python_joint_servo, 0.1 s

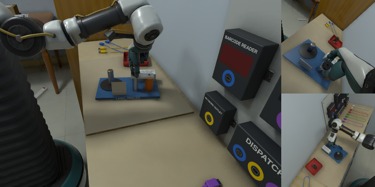R joints 44 19 61 52 -100 -76, 558 -297 111, 0 0 -100, 24 97 0, 35, tips 15 22 124, 24 72 126, 6 71 126, -10 40 66, -22 39 59. Torso joints 436. Base. Camera 311 -850 443, 36 73 -59, 90 -43 1
arm.servo_j([0.772, 0.339, 1.071, 0.907, -1.754, -1.334])
arm.gripper.move(0.035)
arm.move_thumb(0.015, 0.022, 0.124)
arm.move_index(0.024, 0.072, 0.126)
arm.move_middle(0.006, 0.071, 0.126)
arm.move_ring(-0.010, 0.040, 0.066)
arm.move_little(-0.022, 0.039, 0.059)
torso.move(0.436)
base.move(0.000, 0.000, 0.000)

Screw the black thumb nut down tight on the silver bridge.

arm.servo_j([0.919, 0.304, 0.815, 0.841, -1.847, -1.636])
arm.move_thumb(0.015, 0.021, 0.124)
arm.move_ring(-0.010, 0.041, 0.065)
arm.move_little(-0.021, 0.039, 0.059)
